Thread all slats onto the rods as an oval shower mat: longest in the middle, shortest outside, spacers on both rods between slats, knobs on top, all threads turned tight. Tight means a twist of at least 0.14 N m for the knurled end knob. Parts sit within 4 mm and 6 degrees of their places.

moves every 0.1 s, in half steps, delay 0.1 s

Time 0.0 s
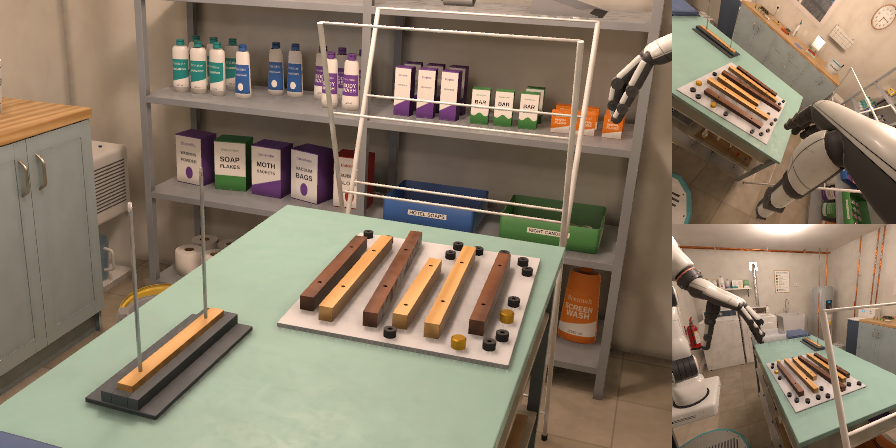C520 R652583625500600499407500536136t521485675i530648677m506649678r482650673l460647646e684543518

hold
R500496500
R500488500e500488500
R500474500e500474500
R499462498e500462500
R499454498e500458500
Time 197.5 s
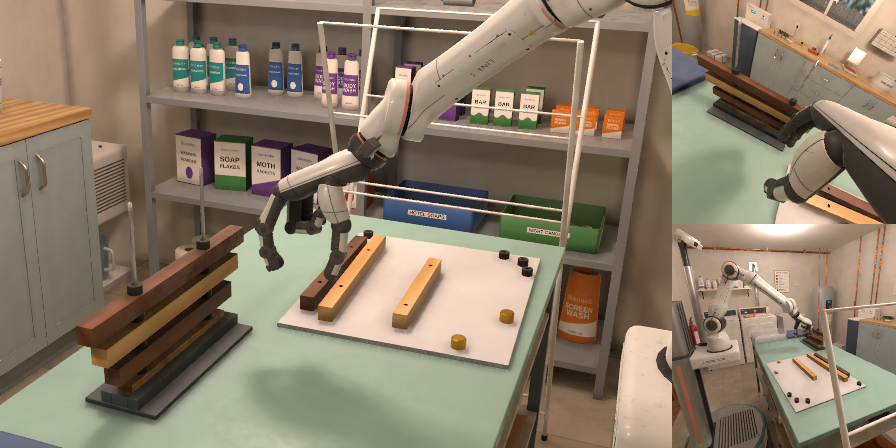C520 R490629554492598483406498535070t522516677i534607678m508608678r486557594l470556585e595510506

R559532583506498495500t500511500i500488500m501487500
R550530588509498496500t500511500i500495500m501494500
R540530592509498496500t500511500i500495500m500495500
R531532597509498496500t499511500
R525532599510498497500t500502499m500496499
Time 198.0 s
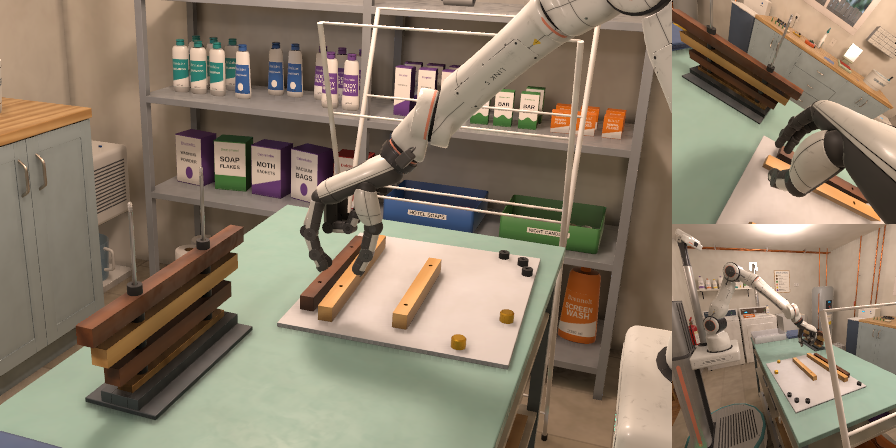C520 R504638578496599489406499533037t522534677i534592678m509593678r486557594l470556585e595514516

R520528598510500497500t501511497i499493498m500493497r500501497l500500497
R517528598510500497500t500504500i500501500m500500499r499500500l500499500
R514528595509500498500t500507499i500498499m500498499r500500499l500500499
R515526589509500498500t501513497i499495499m500495499r500501496l500501497
R513520573509500498500t500498500i500501500m500502501r500500501l500500501
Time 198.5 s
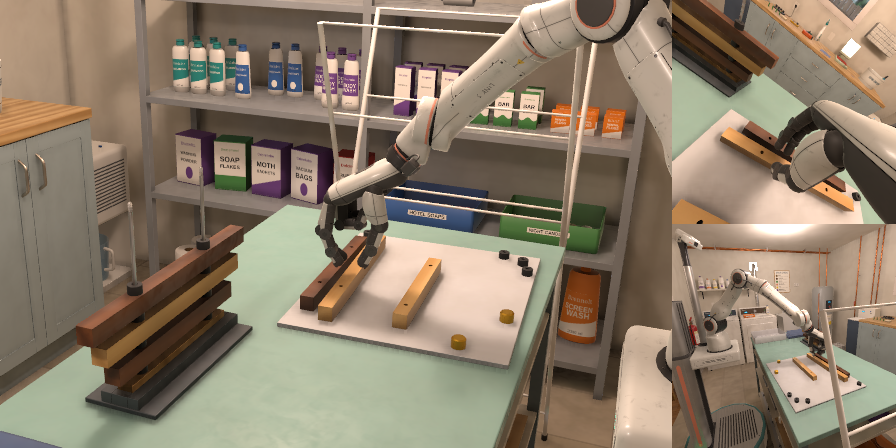C520 R510647606499600496405500532023t522544676i533589677m509588677r486557593l470555584e591525532

R508512550507500500500t499494502i501504501
R503504523r500500503l500500502
Rl501500501
hold
hold
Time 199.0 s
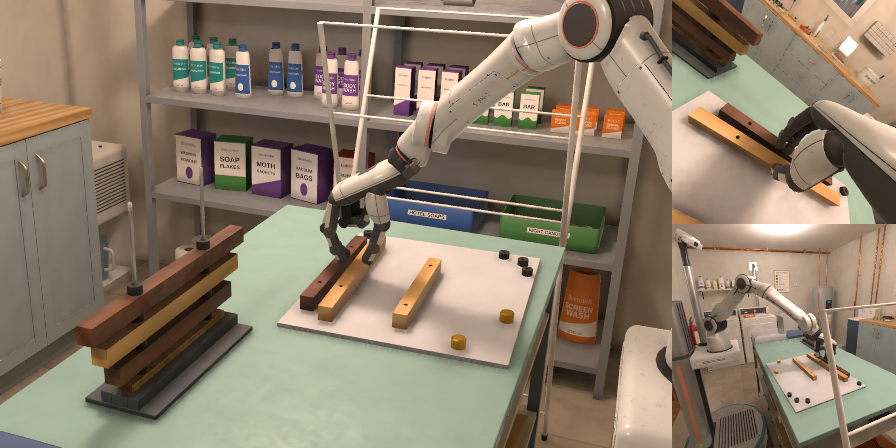C520 R512651618500600499405500531026t521542676i534590678m509590677r486557594l469556584e591531539

hold
hold
hold
R499496496
hold
R500498497
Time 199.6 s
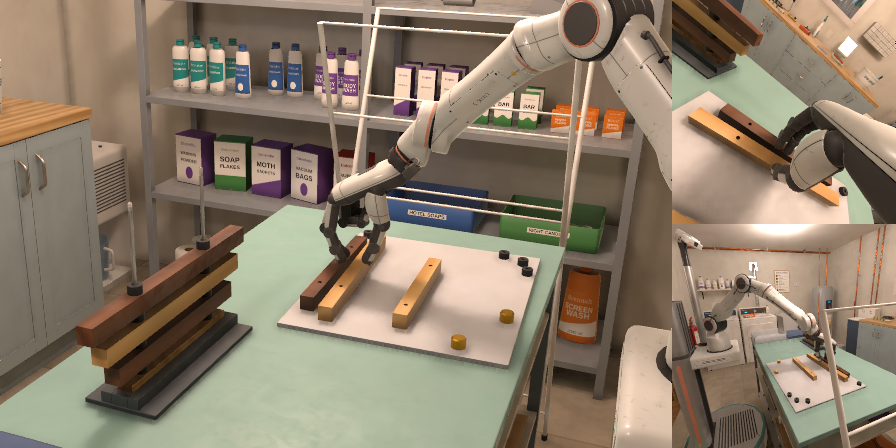C520 R512650618500600500405500531026t521542676i534590678m509590677r486557594l470555585e591531538

hold
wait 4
R504508499
R509518498
R508522497
R503518498
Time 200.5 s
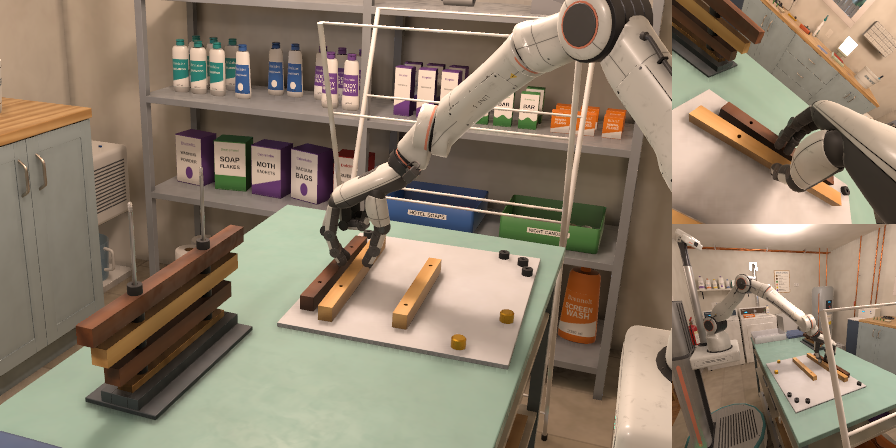C520 R512653618500600500405500531026t521542676i534590678m509590677r486557594l470555585e590531539

hold
hold
Rt500497500i500506501m500506502
Ri500507501m500507502
Rt500497500i500508501m500508502
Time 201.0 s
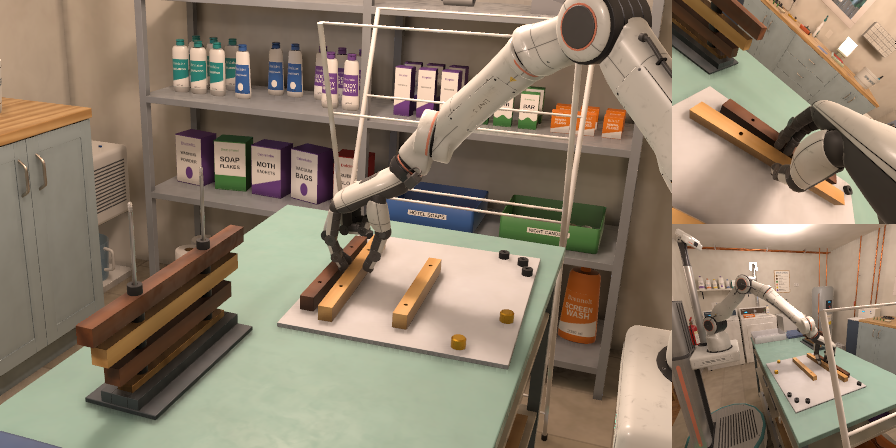C520 R513654618499600500405499531026t521542676i534589677m509589677r486557594l470555585e590532539

R502506496i500506501m500507502
R511506494i500505501m500507502
R518506491
R524506489m500504502
R526504491i500498499
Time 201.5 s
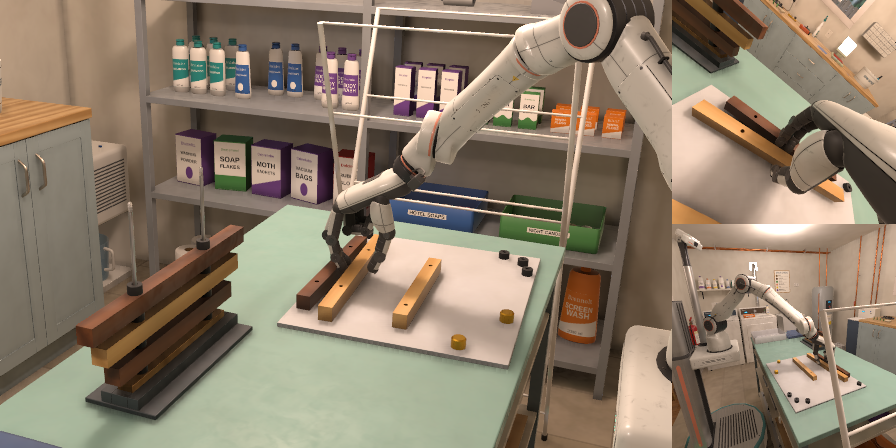C520 R514655617499600500405499531037t521539676i534598679m509597678r486557594l470555585e591531539

R523502490i500496499m500499500
R518502494m500496499
R509510496i500497500m500496499
R503518498i500497500m500496499
R500512497
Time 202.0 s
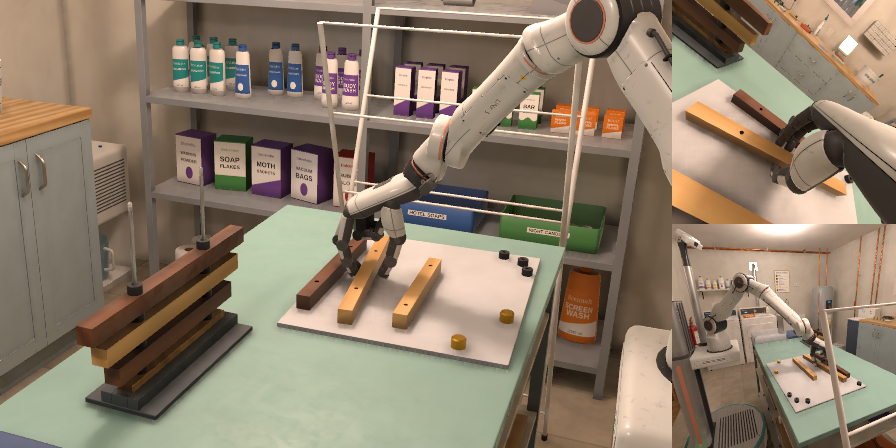C520 R519657616500600500405500531035t521539676i534595678m509597679r486557594l470555585e593530539

Ri500500499m500498499
R502498499i500501500m500498499
hold
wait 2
Rt500504500i500495500m500501500
hold
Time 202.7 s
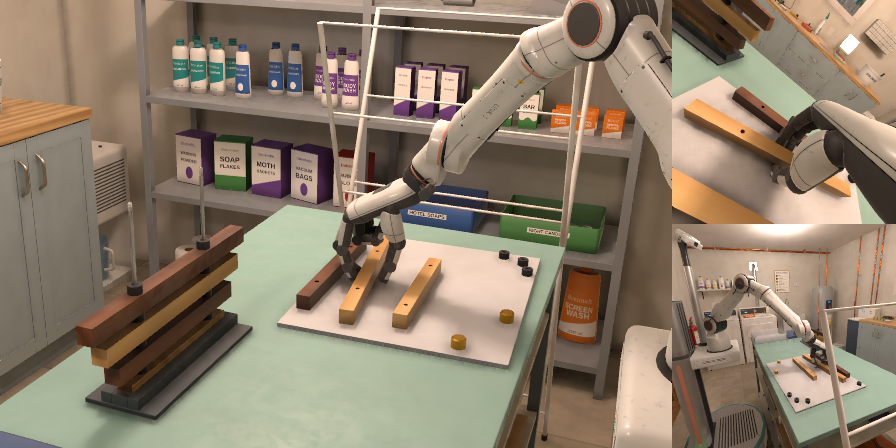C520 R519659616500600500405500531033t521539676i534594678m509594678r486557594l470555585e592531540

Rt500504500i500495500
Rt500504500i500500499
hold
Rt500504500i500501500
Rt500504500i500502500
Rt501504499i499499500m500498500l500500499
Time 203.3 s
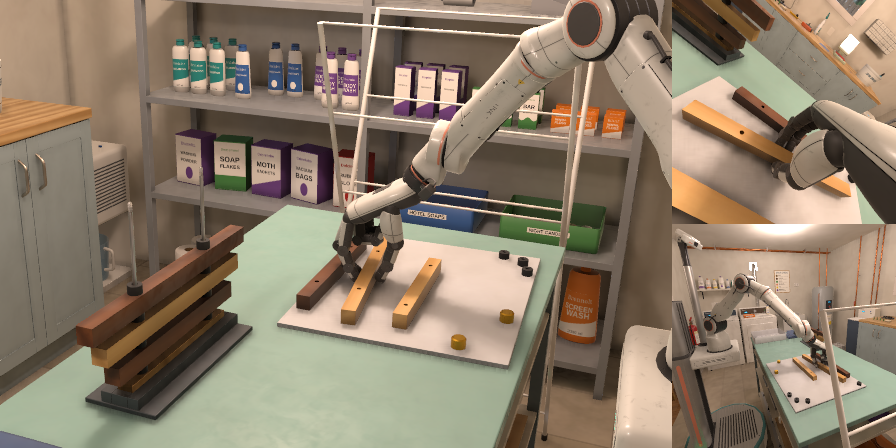C520 R519659616500600500405500531026t521545677i534591678m509595678r486557594l470555585e592531540

Rt502515495i499493498m500492497r500500496l500501497
Rt503526490i498486496m499487495l501500496
Rt503529488i498485495m499486494r500500496l501501496
Rt503528489i498484495m499485495r500500496l501501496
Rr500500496
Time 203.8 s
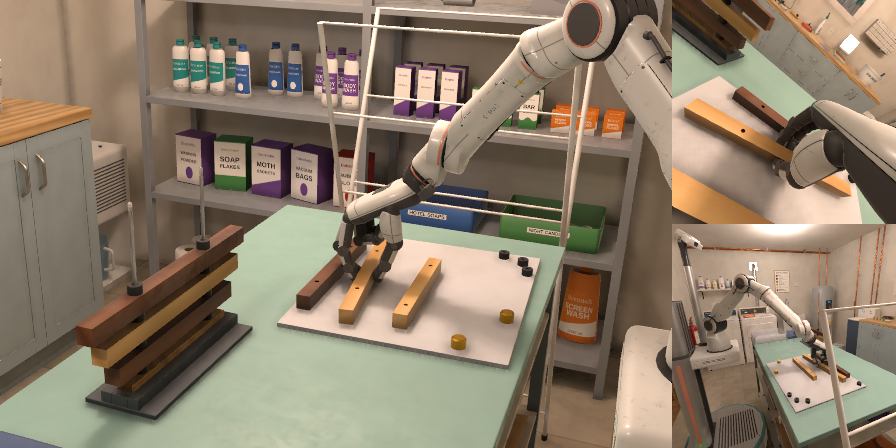C520 R519659616500600500405500531020t522550675i534591677m509593677r486557590l470556581e592531540

Rr500501496l500501497
Rr500501496l500501497
R500496497
Rr499501496l500501497
hold
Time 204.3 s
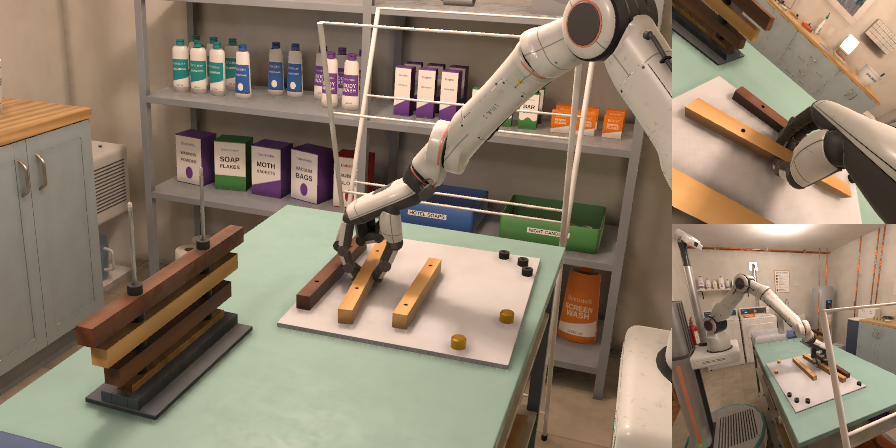C520 R519659616500600500405500531020t522550675i534590677m508592677r486558584l470558576e592531539

hold
Rr500502498l500501498
hold
hold
R502472499
R500444497
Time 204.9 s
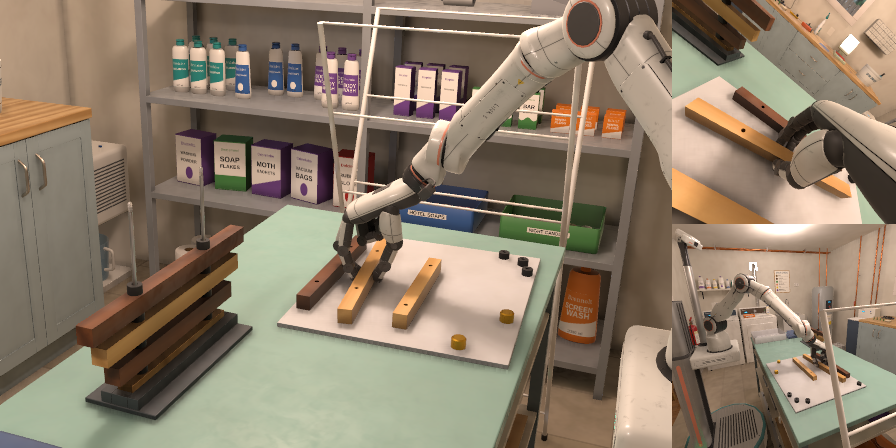C520 R519658615500600500405500531020t522550675i534590677m508592677r486560580l469560572e592531539

R493424490
R483416481
R466416466
R451420452
R442422444500502500500
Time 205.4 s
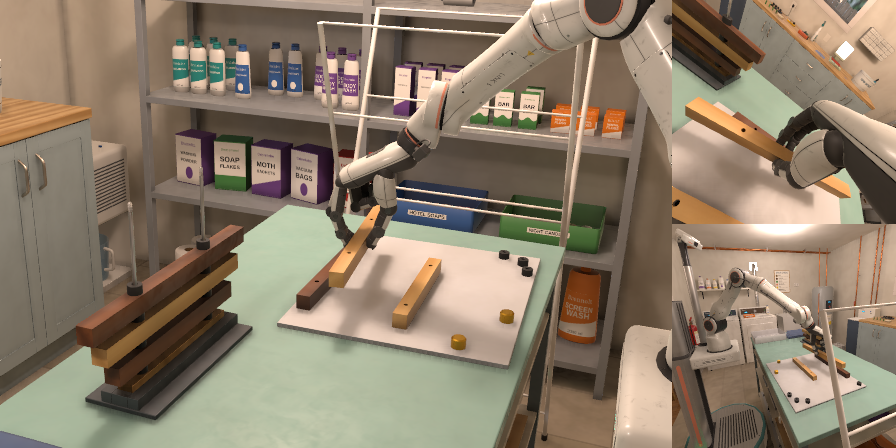C520 R513638610499600500405499532020t522550675i534590677m508592677r486560580l469560572e595522531

R442424444
R443426445
R442424444
R442424444499500498500t502527490m500486494r499501499
R442422444500502500500
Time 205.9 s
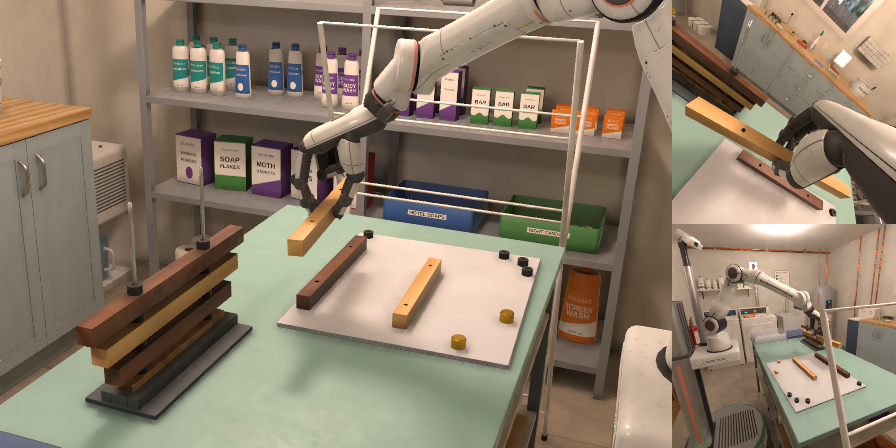C520 R497618596500600500406500533020t522550675i534590677m509592677r486560580l469560572e594515519

R442424444
R445426444
R443424445498500501500
R442424444
R442426444
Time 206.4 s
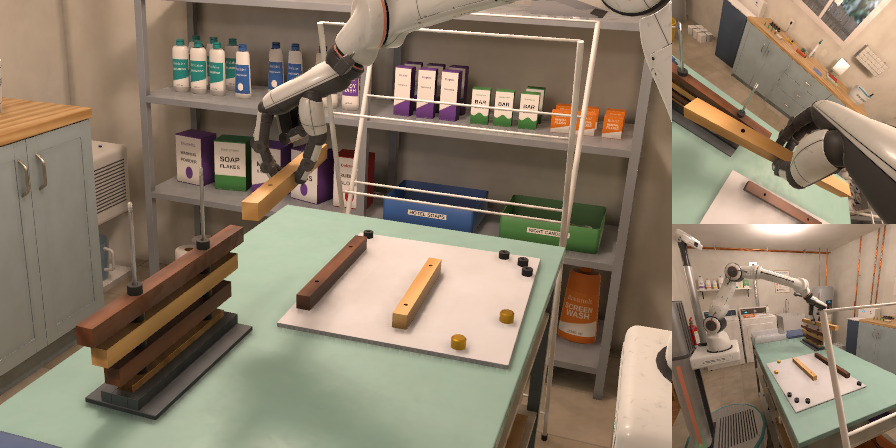C520 R481598581500600500406500534020t522550675i534590677m509592677r485561579l469560572e592512510

R442430444500502500500
R437434440
R434440437
R432448434
R431454432498502501500
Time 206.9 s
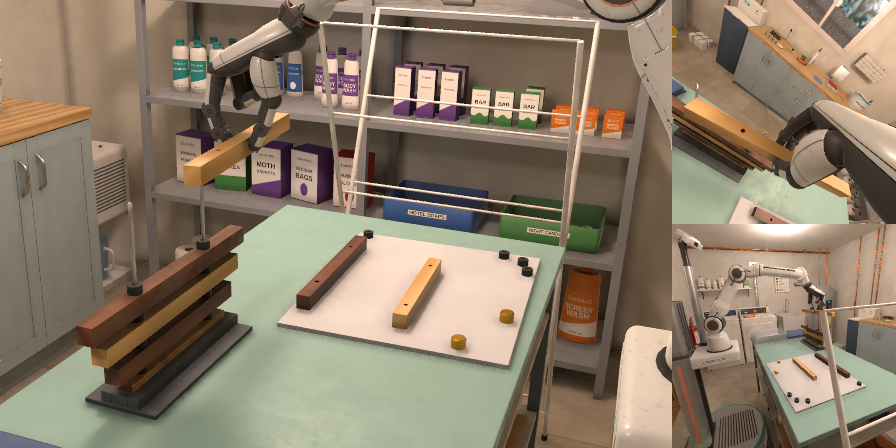C520 R463581565500600500406500535020t522550675i534590677m509592677r485561579l469560572e586514506

R429464431
R427472430501502502500
R427480430
R429486433
R446494448
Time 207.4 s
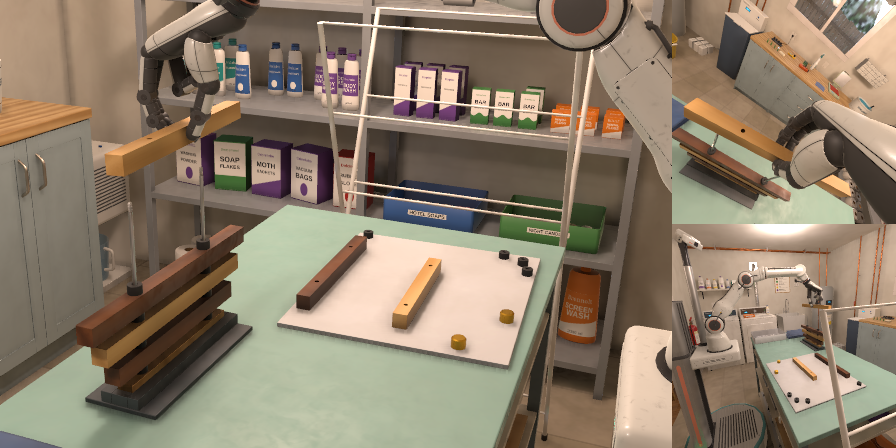C520 R442573546501600501407500537020t522550675i534590677m509592677r485561579l469560572e572522502

R464496462
R484496482
hold
hold
R504498502498500501500
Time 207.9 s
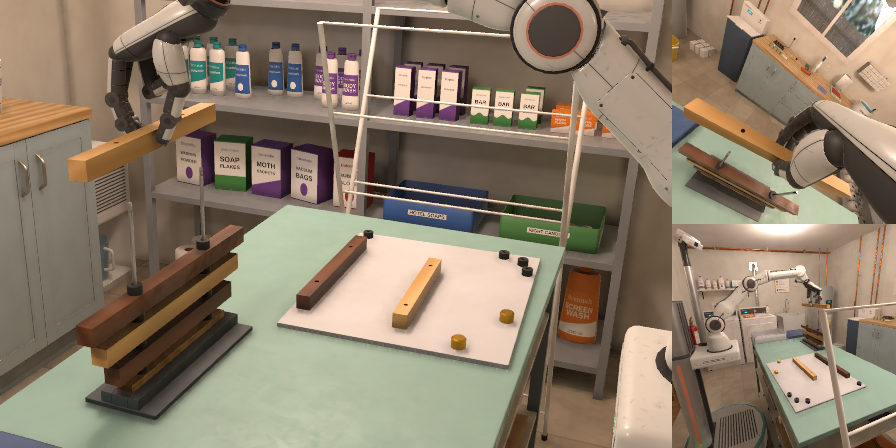C520 R435573540500600501407500537020t522550675i534590677m509592677r485561579l469560572e564528501

hold
hold
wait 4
R504496502
R505496504
hold
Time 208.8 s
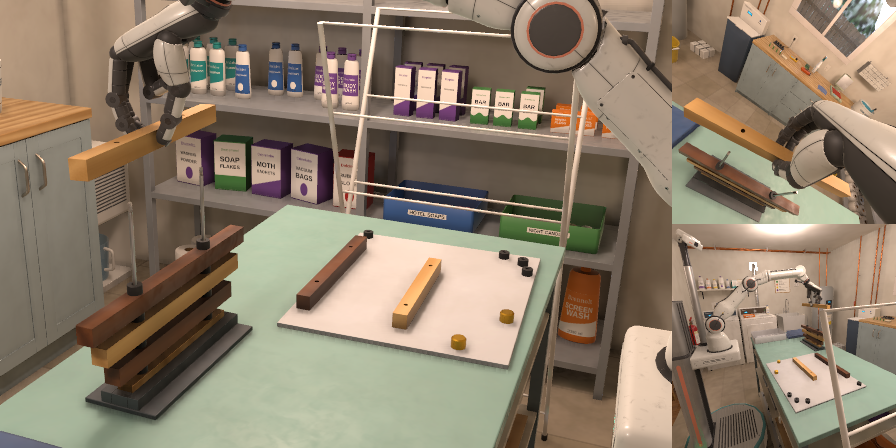C520 R435573540500600500407500537020t522550675i534590677m509592677r485561579l469560572e564528501

hold
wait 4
R509512498501502502500
R515528496501506504500
R518538494500506507500
R519538495502506509500
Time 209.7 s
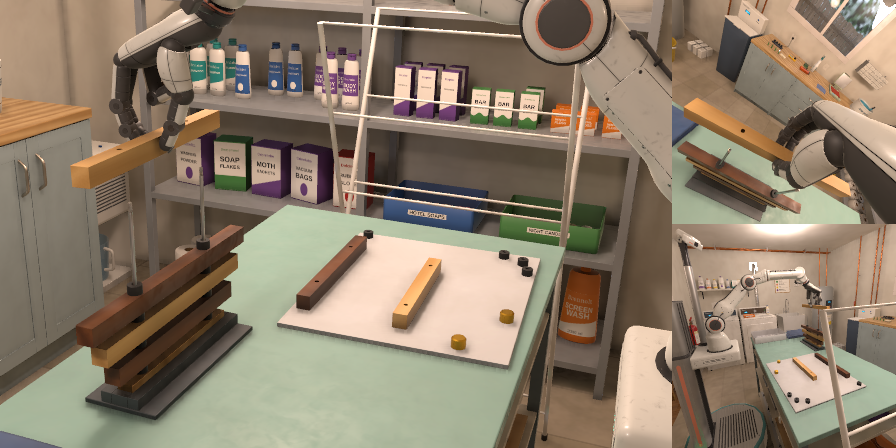C520 R436576540499600500408499539020t522550675i534590677m509592677r485561579l469560572e568525500

R519534495500506507500
R515526496501504504500
R509514498
hold
hold
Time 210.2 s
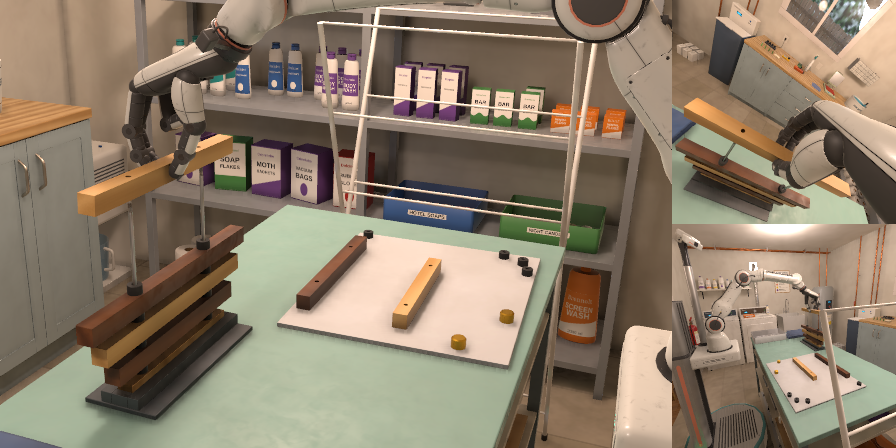C520 R439585539493600501410494543020t522550675i534590677m509592677r485561579l469560572e574519497

hold
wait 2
R506500498504504505500
R509504496508506507500
R508506494
R506510498
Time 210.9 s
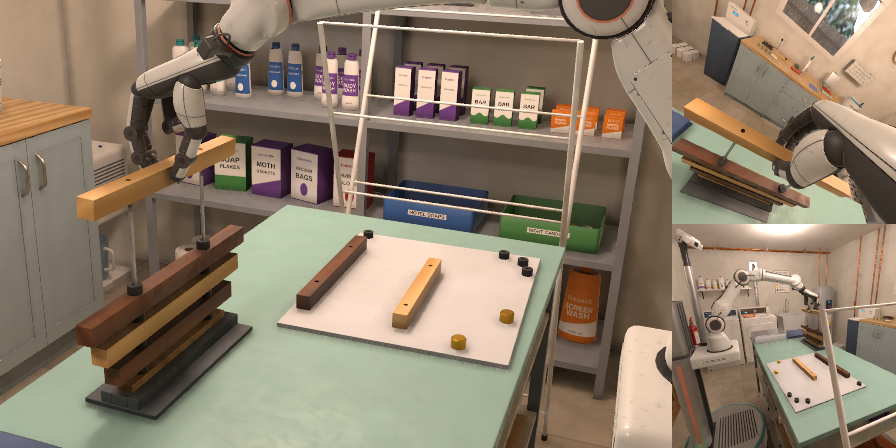C520 R440586538491600504411490544020t522550675i534590677m509592677r485561579l469560572e576517496

R503508500
hold
R503496500
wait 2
Rt502526491i497484495
hold
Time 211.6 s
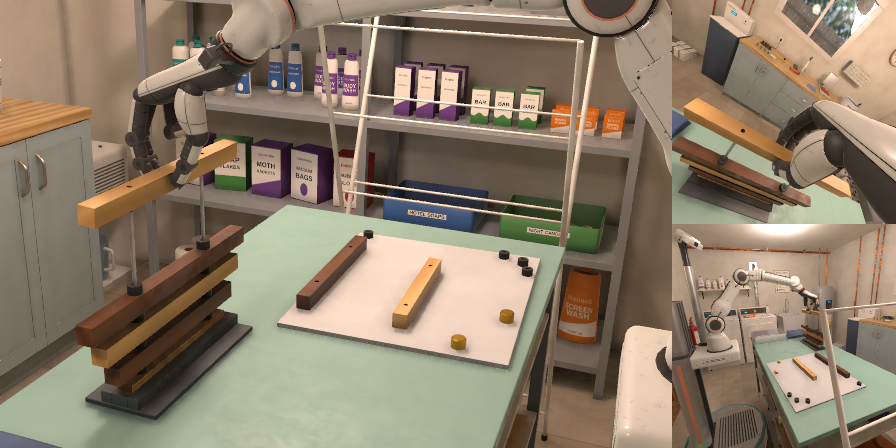C520 R440588538491599505411490545020t522550675i534590677m509592677r485561579l469560572e577517496

hold
R507504500
R509510498500500503500
R507512500
R503510500
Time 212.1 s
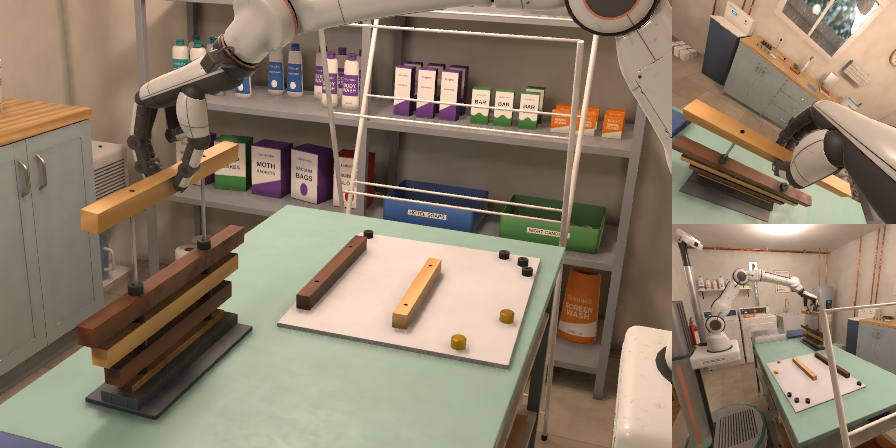C520 R441589538490599505411489545020t521549676i533589677m509591677r485561579l469560572e577516496

R503506500
hold
hold
R503496500
hold
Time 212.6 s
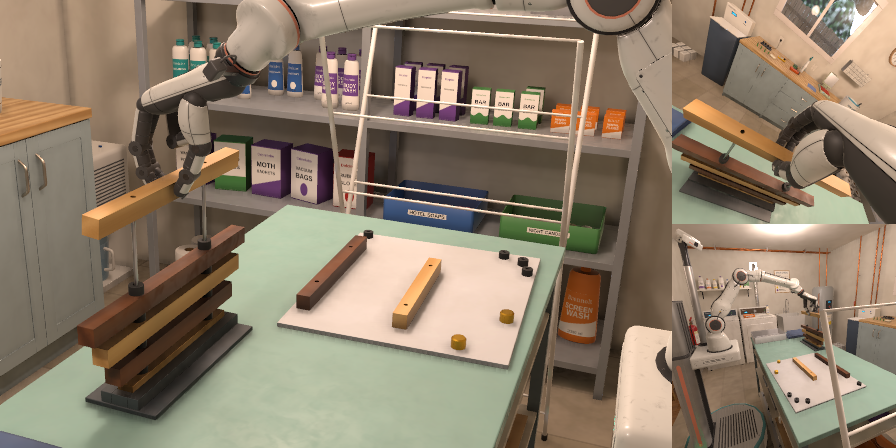C520 R441591538490599505411489545020t521549676i533589677m509591677r485561579l469560572e577516496

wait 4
R497508502497500492500
R491522504493500485500
R491542504493500488500
R497556502496500495500
R504562502
